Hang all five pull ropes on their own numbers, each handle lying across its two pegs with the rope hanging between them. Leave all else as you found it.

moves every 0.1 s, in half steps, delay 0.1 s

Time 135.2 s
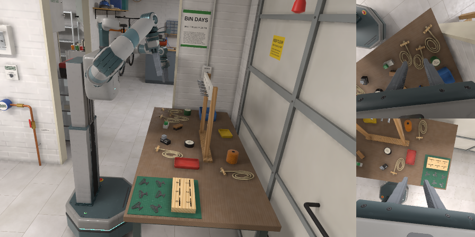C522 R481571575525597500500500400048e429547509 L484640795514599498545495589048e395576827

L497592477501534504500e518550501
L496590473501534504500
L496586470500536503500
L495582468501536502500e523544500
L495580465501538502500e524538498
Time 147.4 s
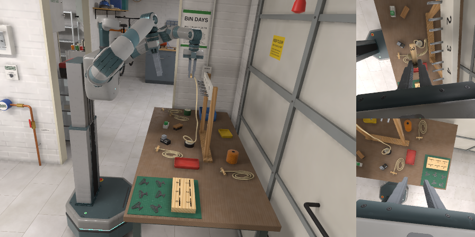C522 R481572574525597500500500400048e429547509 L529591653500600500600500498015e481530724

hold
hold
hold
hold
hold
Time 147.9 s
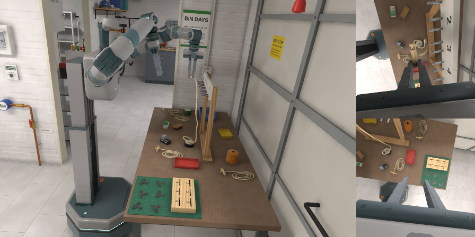C522 R481572574525597500500500400048e429547509 L529591653500600500600500498015e481530724

hold
hold
hold
L529524505499486498500
L562548504499474498500e523540468
L583566505500476500500e532556454
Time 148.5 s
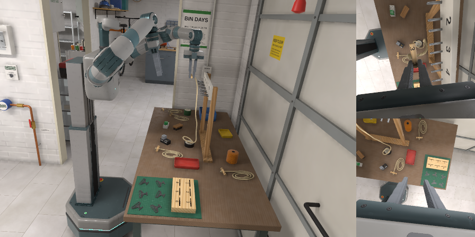C522 R481572574525597500500500400048e429547509 L530592653500600500600500500015e482530724

L587562502500486500500e531560446
L574552502e525554451
L554540503
L531528503
L514518504
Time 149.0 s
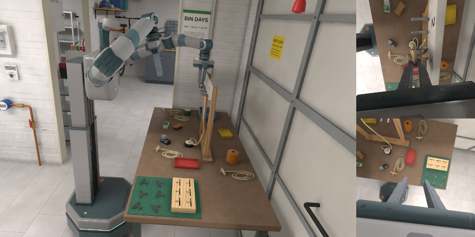C522 R482572574525597500500500400048e429547509 L546604653499600500599501511015e487541715

L505512503
L501508502499500498510
L498502501499500498507
hold
L498502501
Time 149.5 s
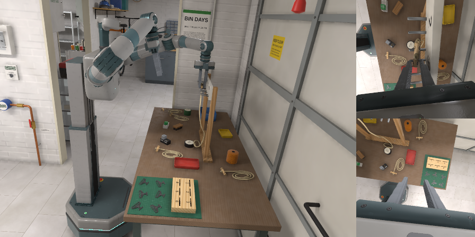C522 R481572574525597500500500400048e429547509 L549607653500600500599500511023e488543714

hold
hold
hold
hold
hold
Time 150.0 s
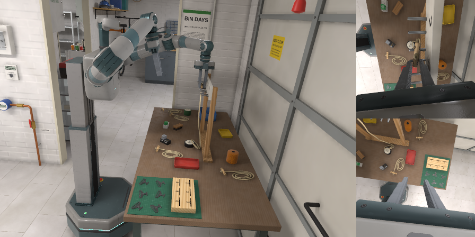C522 R481572574525597500500500400048e429547509 L549607653500600500599500511022e488543714

hold
hold
hold
hold
hold
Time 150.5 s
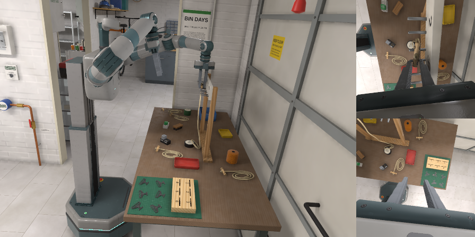C522 R481572574525597500500500400048e429547509 L549607653500600500599500511022e488543714

hold
hold
L498490501
L497476503
L491446502
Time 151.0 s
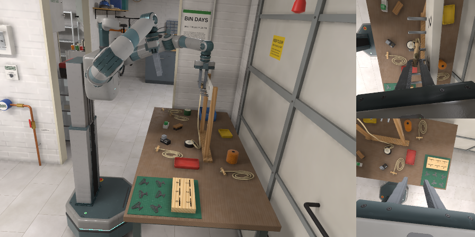C522 R481572574525597500500500400048e429547509 L549607653500600500599500511022e488543714

L478424502
L441430504e478452518
L403452504e473444550
L376478505e470444568
L365496501e473454565
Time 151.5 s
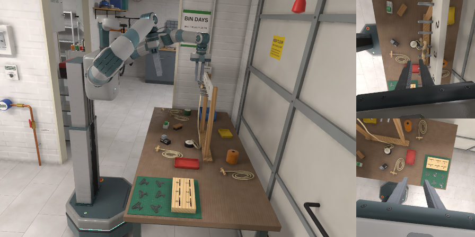C522 R481572574525597500500501400048e429547509 L542596653501600500599499511022e484535718

L368524493500502503500e479470550
L379550484500504503505e490488532
L401582472500508503500e506510511
L421602466500508503500e517526492
L436614462500510503500e527540476
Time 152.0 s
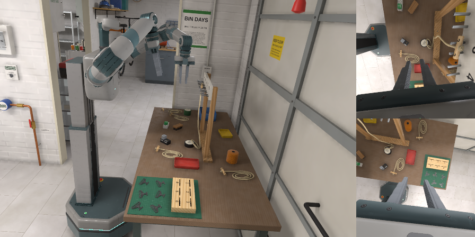C522 R481572574525597500500501400048e429547509 L515604650501600500600499508027e480528728

L442618460500510503506e529546469
L446620459498510501500e530550461
L446620459498510501500e529552456
L446620459498510501500e528554452
L446620459498510501505e526556446
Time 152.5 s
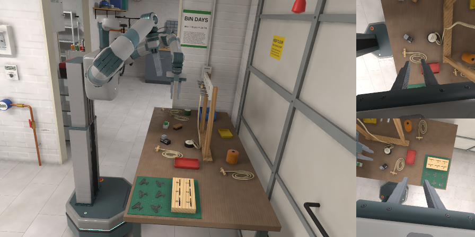C522 R481572574525597500500500400048e429547509 L503629641500600500600500501033e485536722

L448620457499508498500
L449618459499508498503
L448618457500510500500
L449618459498510501503e517570432
L449620459498510501500
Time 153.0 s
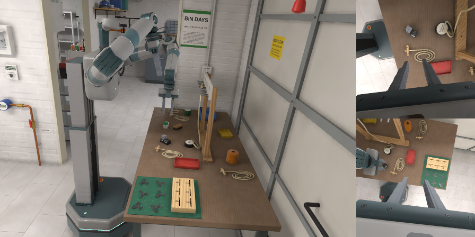C522 R481572574525597500500500400048e429547509 L493655632500600501600500494044e490548709

L449618459499510498503
L450618461499508498500
L454618465499508498500e509598444
L461618470497508500500e512624464
L467618475e512646480
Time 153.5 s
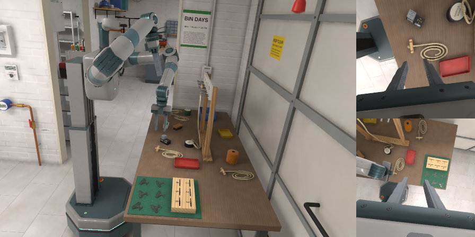C522 R481572574525597500500500400048e429547509 L483681623500600500599500488047e492565695

L476618483499504498500e507648492
L484612490e500634497
L489578496e497594500
Le497550500
L497512500
